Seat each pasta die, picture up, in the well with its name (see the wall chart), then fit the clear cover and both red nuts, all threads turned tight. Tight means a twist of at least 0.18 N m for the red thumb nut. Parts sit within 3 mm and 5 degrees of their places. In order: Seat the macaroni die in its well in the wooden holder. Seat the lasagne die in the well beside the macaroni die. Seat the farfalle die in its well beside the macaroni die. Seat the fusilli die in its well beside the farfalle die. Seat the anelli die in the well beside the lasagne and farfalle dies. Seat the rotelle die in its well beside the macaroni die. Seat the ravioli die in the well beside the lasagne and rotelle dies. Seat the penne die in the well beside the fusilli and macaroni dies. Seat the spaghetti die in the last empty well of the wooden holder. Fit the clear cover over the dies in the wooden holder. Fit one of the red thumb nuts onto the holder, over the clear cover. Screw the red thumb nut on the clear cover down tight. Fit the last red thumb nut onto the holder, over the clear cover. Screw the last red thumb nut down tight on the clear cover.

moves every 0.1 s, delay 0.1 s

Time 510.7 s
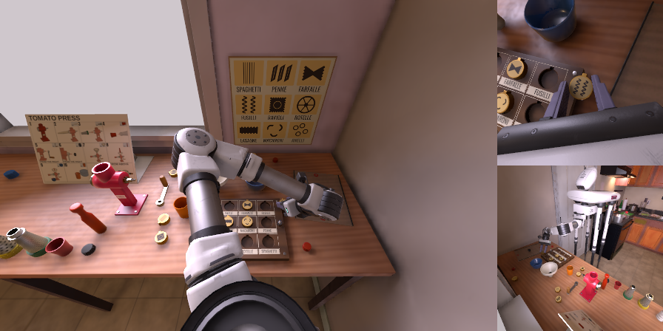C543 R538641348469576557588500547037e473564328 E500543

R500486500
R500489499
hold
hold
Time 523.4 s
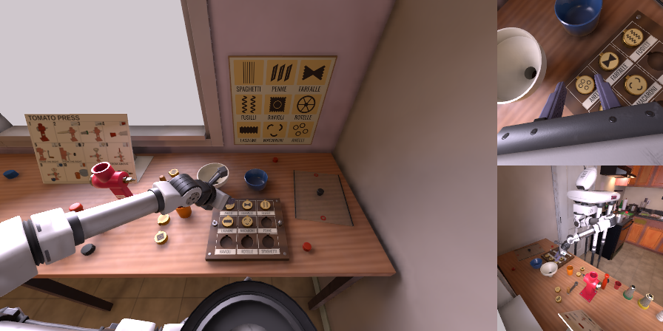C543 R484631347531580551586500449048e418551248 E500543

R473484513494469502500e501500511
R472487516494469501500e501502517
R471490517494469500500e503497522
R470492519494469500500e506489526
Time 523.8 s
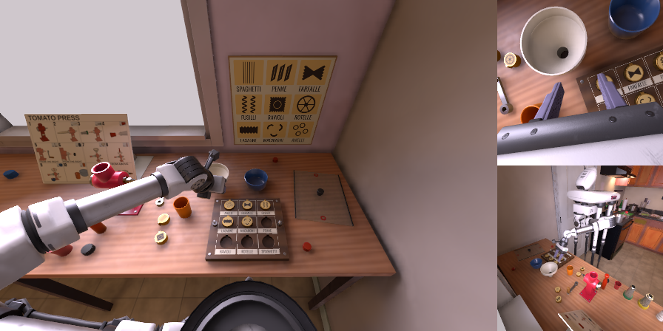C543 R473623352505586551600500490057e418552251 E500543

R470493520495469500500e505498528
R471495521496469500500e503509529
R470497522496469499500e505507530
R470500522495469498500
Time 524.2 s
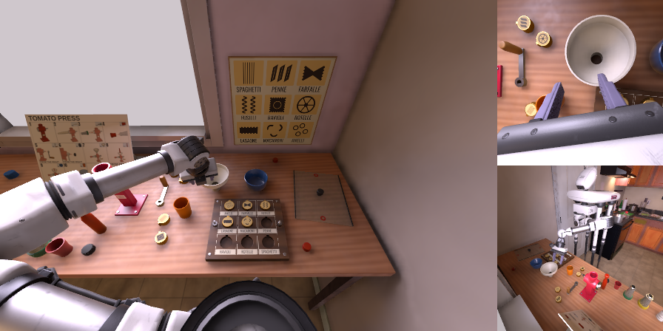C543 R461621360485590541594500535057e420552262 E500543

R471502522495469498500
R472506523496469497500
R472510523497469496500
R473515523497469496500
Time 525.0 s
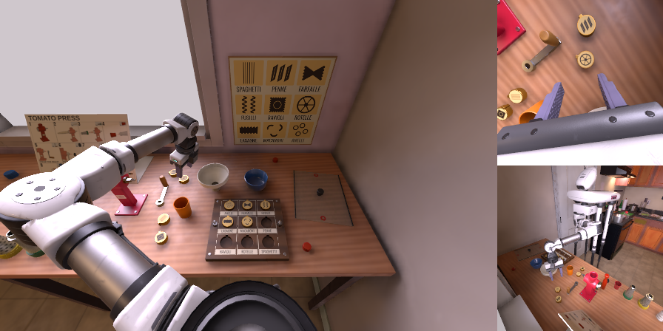C543 R438630379474596508531500595057e428561289 E500543

R488530512500484500500
R494517506
R498506502501498501500
hold
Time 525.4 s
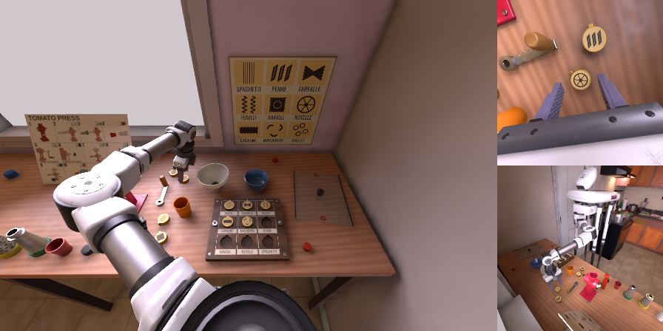C543 R432642385474597501506501600057e432569297 E500543

hold
R498502500
R496504499
R497507499
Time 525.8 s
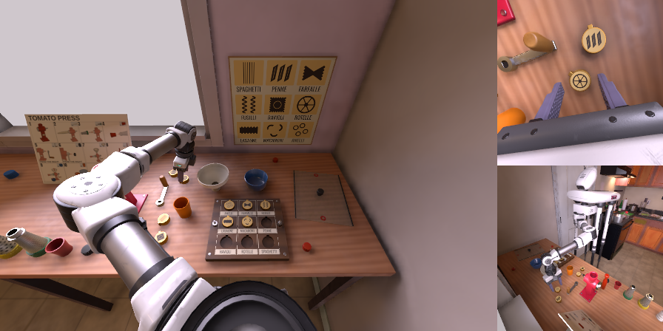C543 R432642385474596501506500600057e432569297 E500543

R499509499
R500510500
R500510500
R500506500
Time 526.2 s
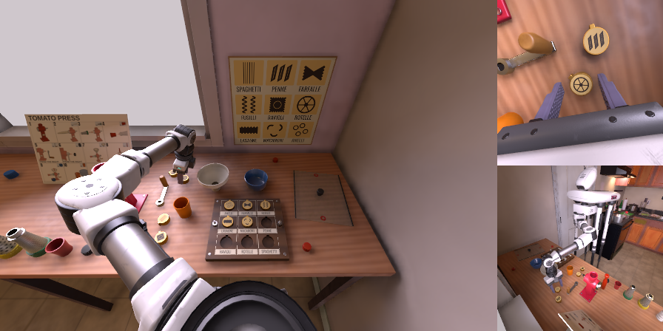C543 R431646385474597501506500600057e431571297 E500543

R500502500
hold
R500500500500500500471
hold
hold
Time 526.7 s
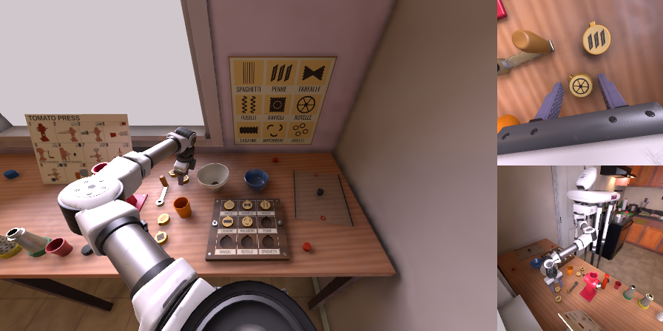C543 R431647385474596502506500600056e431572297 E500543

hold
hold
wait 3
R500492500
R500483500
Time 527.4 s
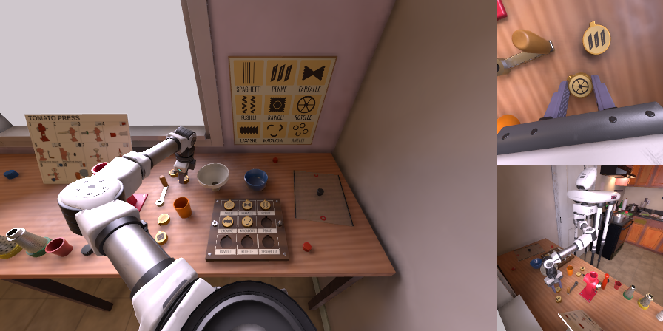C543 R431648385474597502506500600038e431572297 E500543

R500474500
R500471500
R500474501
R500479500
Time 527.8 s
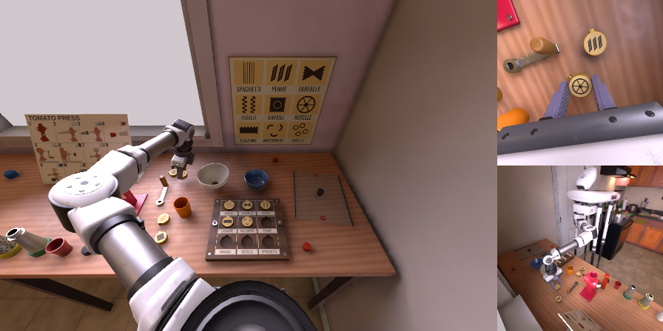C543 R431638385474597502506500600038e431567296 E500543

R500488500
hold
hold
hold
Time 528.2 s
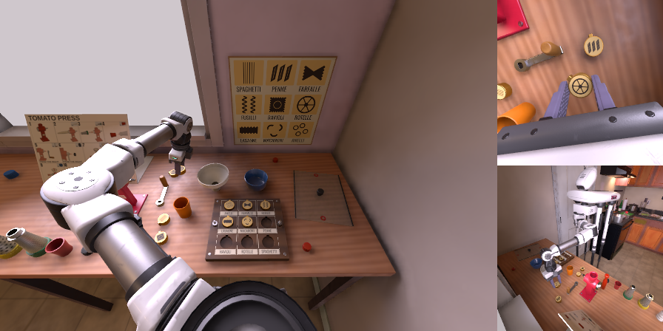C543 R431633385474597501506500600038e432564295 E500543

B496500500
B483501500
B467501501
B454500501
B451500501
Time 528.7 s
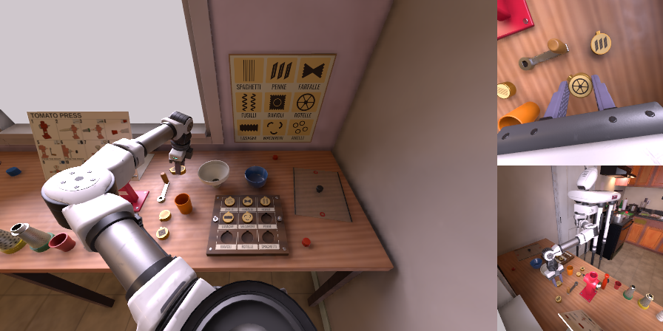C543 R431633384474597501506501600038e432564295 E500543

B457500500
B472501500
hold
hold
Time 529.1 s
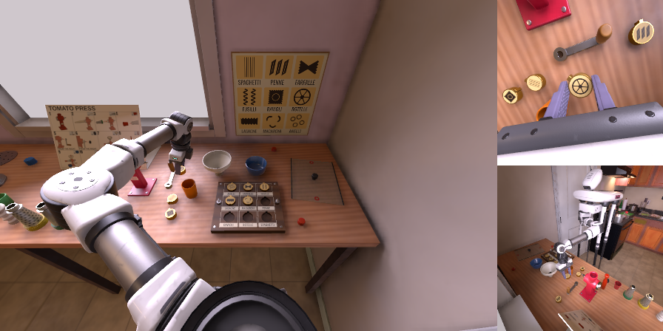C543 R431633385474596502506500600038e432564296 E500543

hold
hold
hold
hold
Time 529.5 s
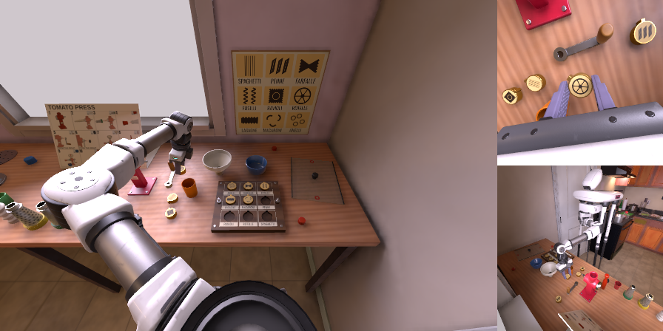C543 R431633385474597501506500600038e432564295 E500543

hold
hold
hold
R506494499500507500500
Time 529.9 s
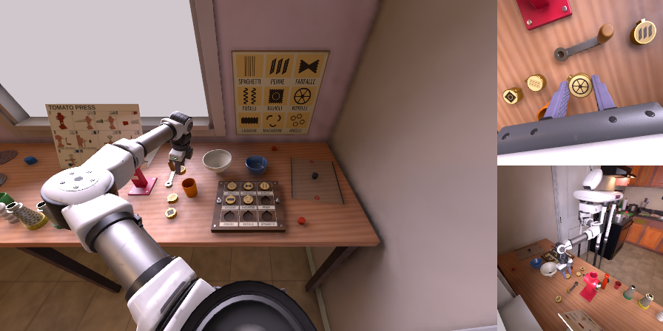C543 R431633385474597501506500600038e432564295 E500543

R514488499500515500500
R522482497500523500500
R527480494500528499500
R530483490500530499500
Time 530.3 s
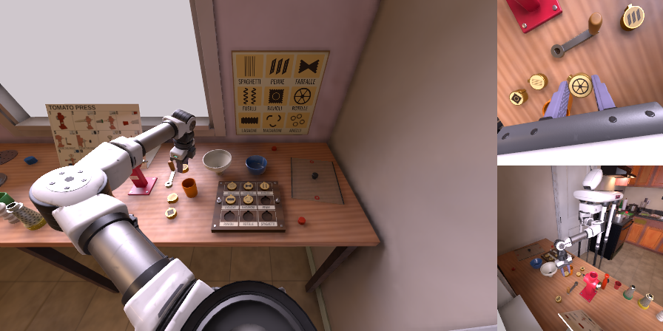C543 R436629384474596507525500597038e431561293 E500543

R531488486500531500500
R533493482500531500500
R534496479499531499500
R536499477499531499500
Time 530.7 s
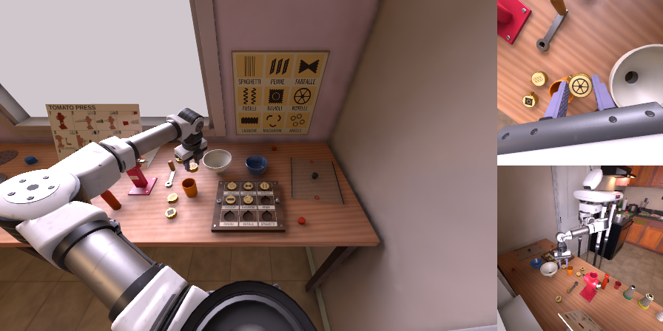C543 R449623379479596518565500576038e427557285 E500543

R536502476499531499500
R537505474499531499500
R538506473500531499500
R539507471500531499500
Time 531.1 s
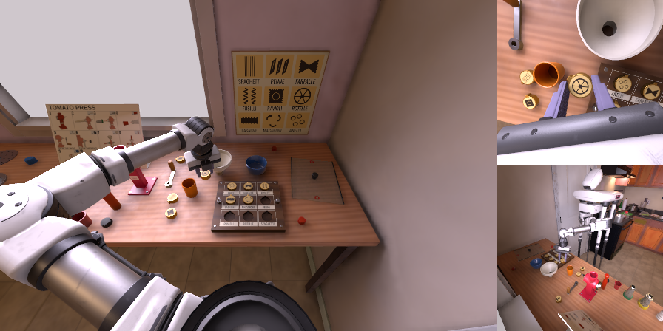C543 R464624368489597524592500540038e423557278 E500543

R538508471500531500500
R538510470499531500500
R539511470499531499500
R540512469499531499500
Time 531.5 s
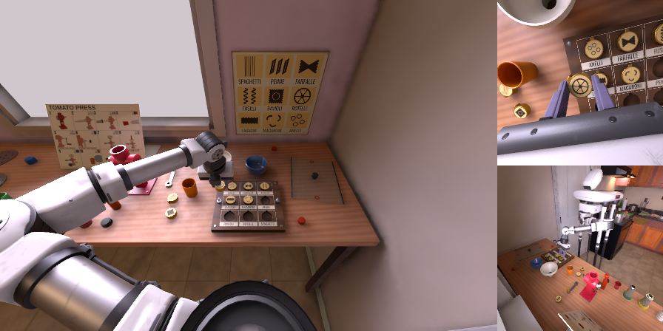C543 R480627356501596527600500496038e421560273 E500543

R540512469500531499500
R539514468500531500500
R538516469500530500500
R529515476499523500500
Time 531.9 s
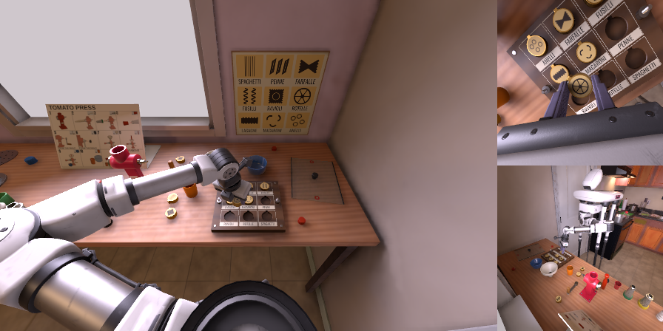C543 R497633343512596523588500452038e420564273 E500543

R519513485499515499500e501513507
R508507493
R502502498500502500500
hold
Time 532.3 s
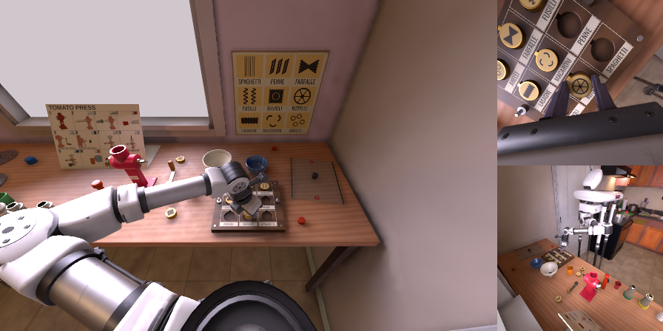C543 R506638336518596519574500432038e420568276 E500543

hold
hold
R499501501
R498503502500499500500
R498505501
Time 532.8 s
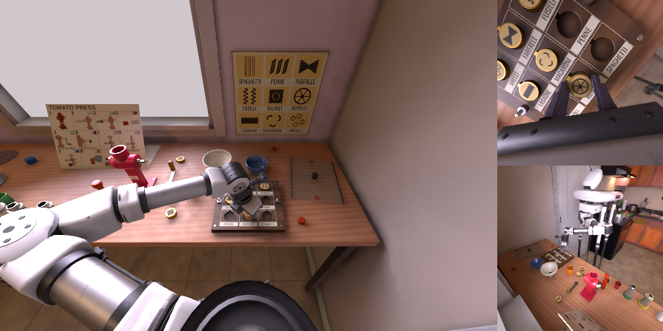C543 R506639336518597519574500432038e421568276 E500543

R499506500
R500507500
R500508500
R500509500
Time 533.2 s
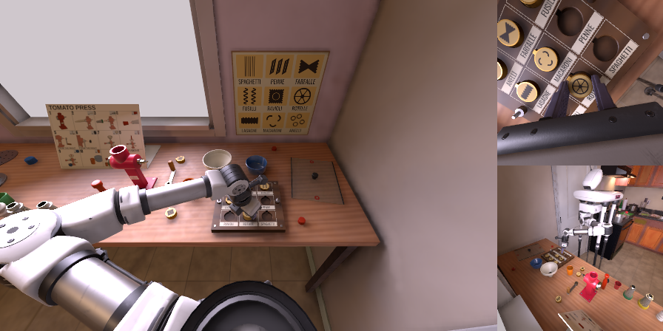C543 R505641337518597519574500433038e420570276 E500543

R500509500
R500506500
hold
hold
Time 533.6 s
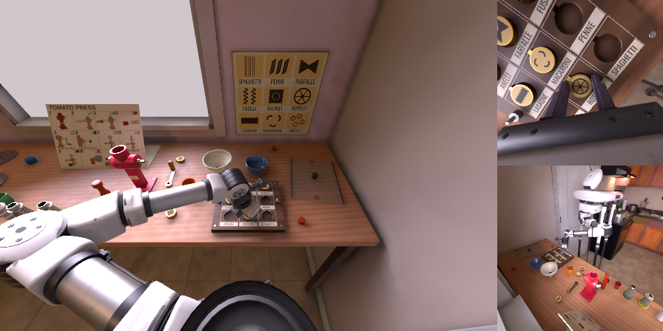C543 R505645337518596520574500433038e420571277 E500543

R500502499500500500510
hold
hold
R500501500
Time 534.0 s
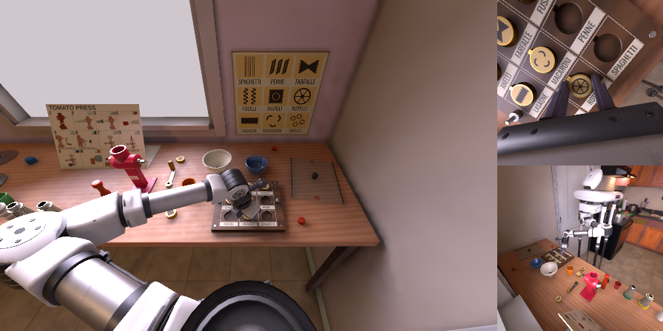C543 R505645337518596520574500433043e420572276 E500543

hold
hold
R500491500
R499482501
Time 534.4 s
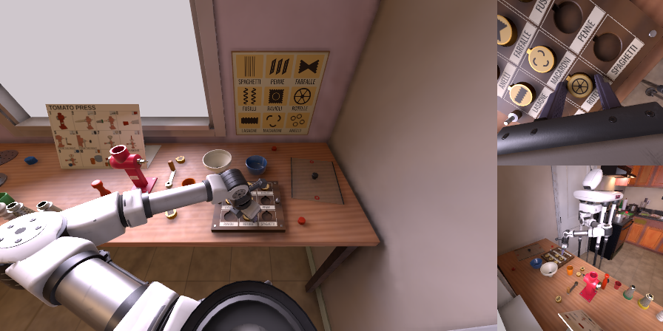C543 R505645336518596520574500433048e420572276 E500543

R490480501500499500500
R478485501501497499509
R464491503503494497500
R454496504505490496500
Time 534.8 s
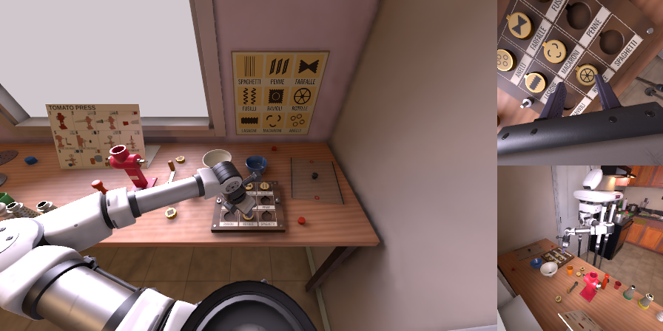C543 R499637337518596521576500435048e419568271 E500543

R449498504506487495500
R448500504506486496500
R448500504507486496500
R448501504508485496500
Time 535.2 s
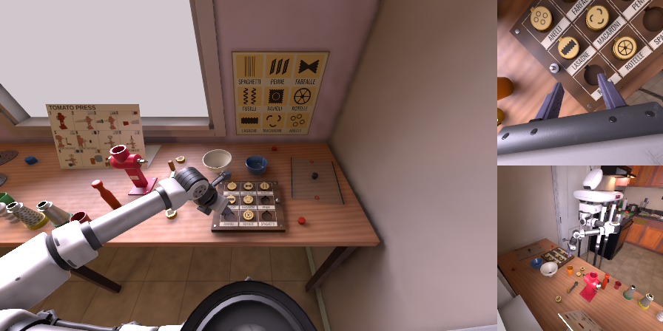C543 R478637339519593533587500450057e415571249 E500543

R447501504508485497500
R447501504508486497500
R447502504508486497500
R447503503508486498500
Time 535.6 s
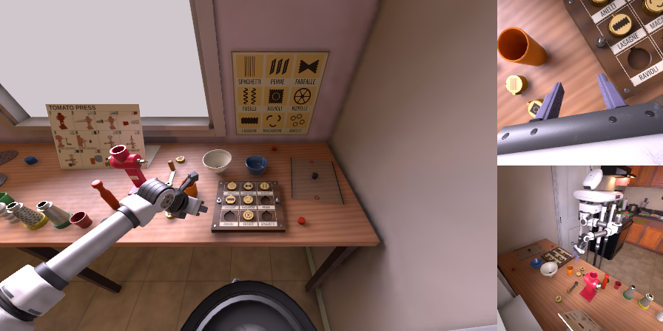C543 R456637340516587547595500469057e415576230 E500543

R448505503507487499500
R451507503506488499500
R464509502504493500500
R480510501502497500500e502512494
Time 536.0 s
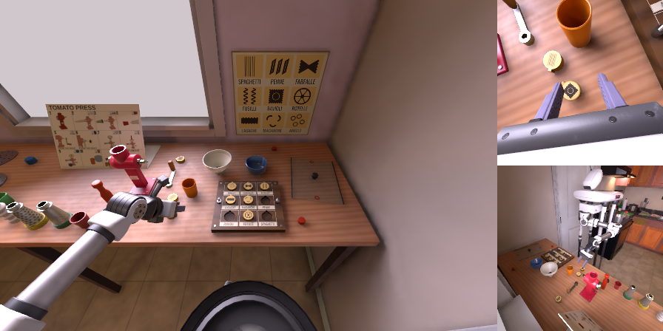C543 R434639342508582557599500487057e418582219 E500543

R492507500
hold
hold
hold
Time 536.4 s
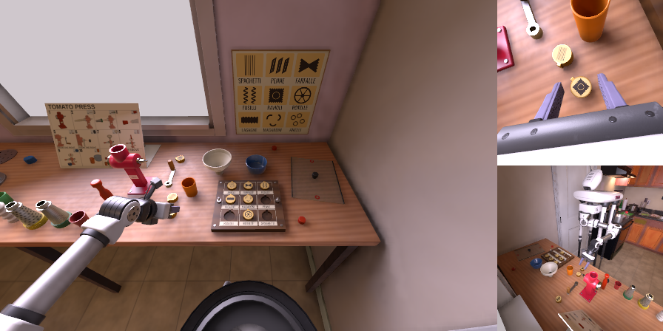C543 R431640342508581558599500488057e418585218 E500543

R500506502
R499512503
R499513502
R499510501
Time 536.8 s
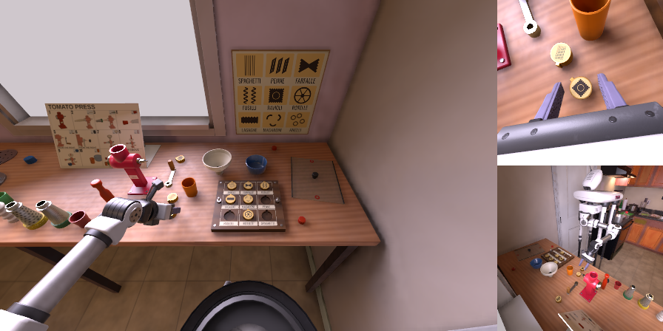C543 R431643342508581558599500488057e418586219 E500543

hold
R500502500
hold
R500500499500500500471
hold
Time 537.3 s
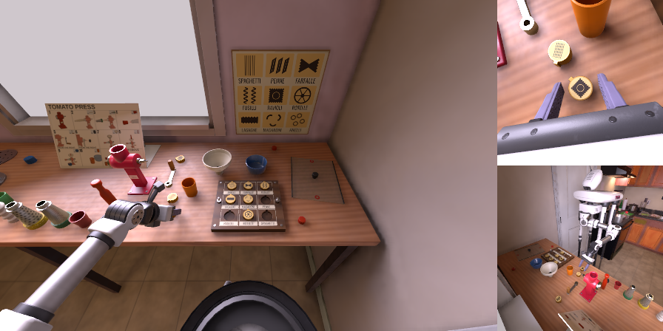C543 R431646343508581558599500488057e418587219 E500543

hold
hold
hold
hold
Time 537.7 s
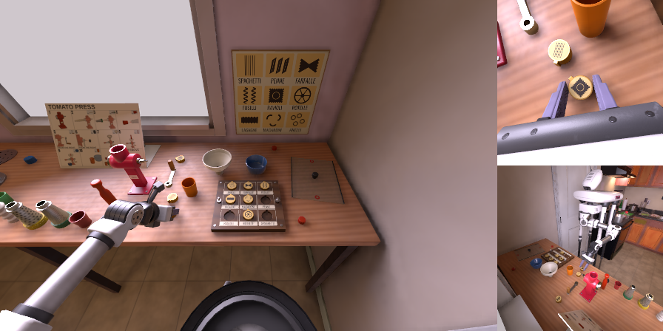C543 R431645342507581558599500488038e418587219 E500543

hold
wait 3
R500492501
R501484500
R509480499500501500500
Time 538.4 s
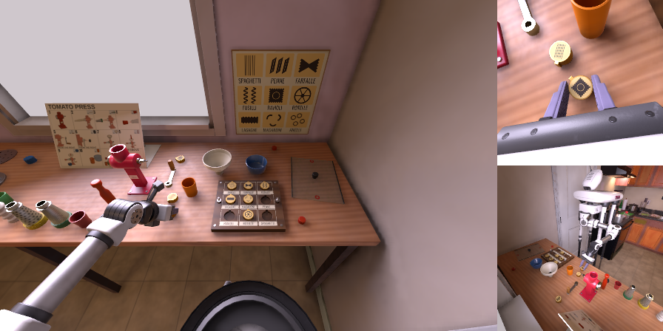C543 R431643342507581558599500488038e418587219 E500543

R519482498501503500500
R536486497501508500500
R548491496500512500500
R556494496500515500500
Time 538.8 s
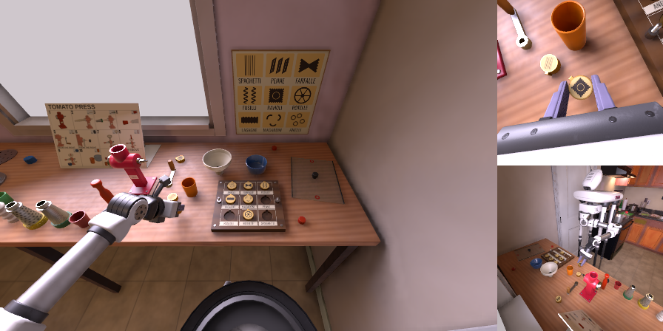C543 R441637341512581558598500480038e418583219 E500543

R557497495500516500500
R557499495500517499500
R557500495500517499500
R557500495500516500500
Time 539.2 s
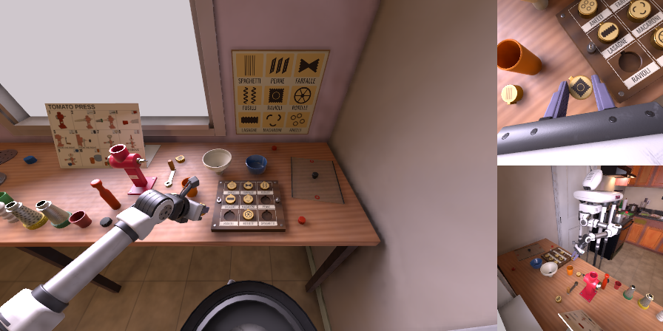C543 R465636339525581553591500458038e416582224 E500543

R554500495500515500500
R544501496500510500500
R531502497500505499500
R516501498
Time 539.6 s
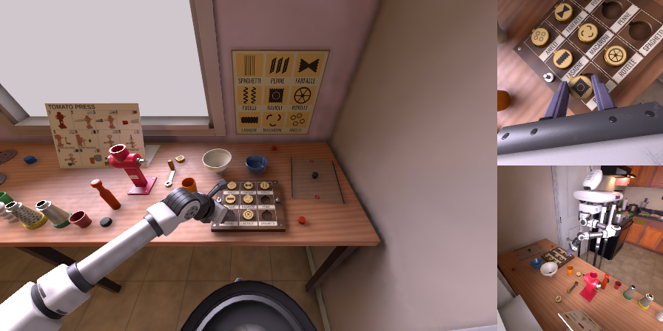C543 R486637338533581548582500443038e415583234 E500543

hold
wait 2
R500500500
hold
R499504500
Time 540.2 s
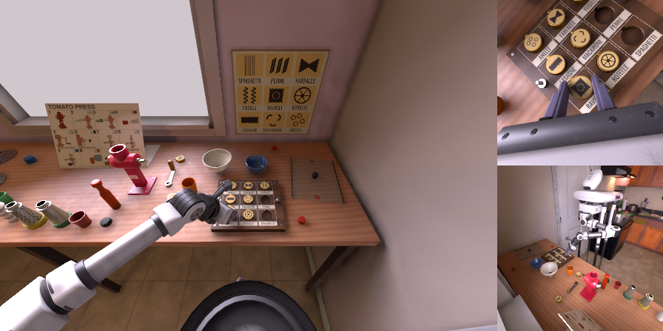C543 R488637337534581548582500442038e415584237 E500543

R498508500
R499510500
R500509500
R500508500
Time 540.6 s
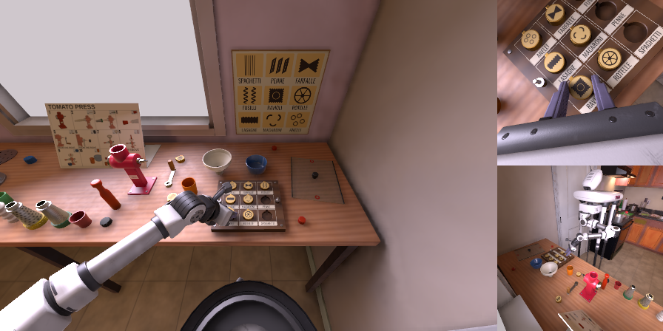C543 R488640337534581548582500442038e415586236 E500543

R500508499
R500506499
hold
hold
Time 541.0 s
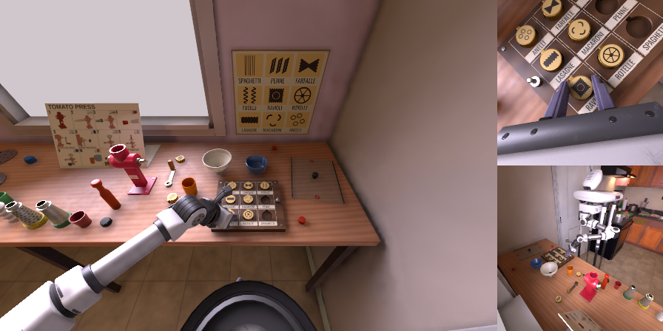C543 R488643337534581548582500442038e415587236 E500543

R500501500
R500501500500500500510
hold
hold
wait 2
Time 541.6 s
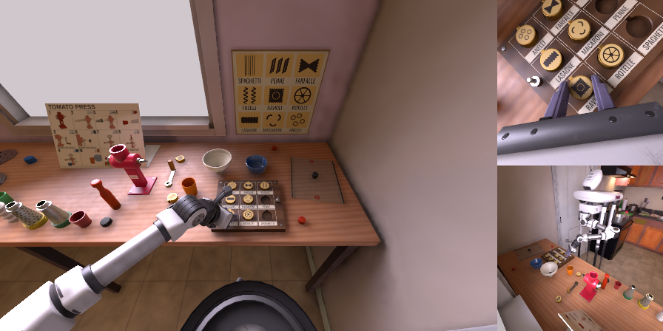C543 R488643337534581548582500442044e415587236 E500543

hold
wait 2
R500491500
R499481502
R494476508500496500500
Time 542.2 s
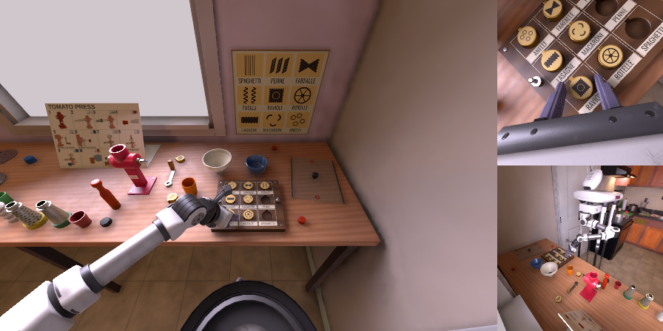C543 R488640337534581548582500442048e415587236 E500543

R488477517501490500509
R476477532501481500500
R467477544501474499500
R462479550502471500500
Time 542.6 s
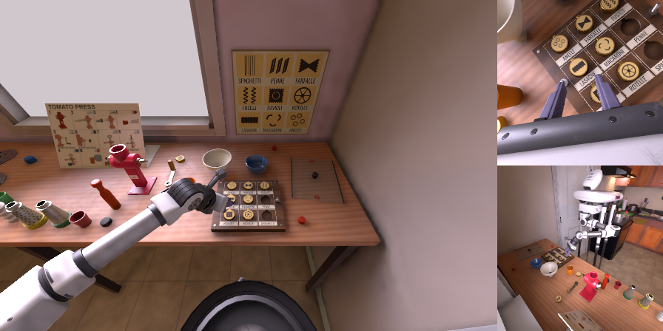C543 R480631347524580554591500459049e414582240 E500543

R461481551502470500500
R460484551502469500500
R460486550501469501500
R460489550501469501500
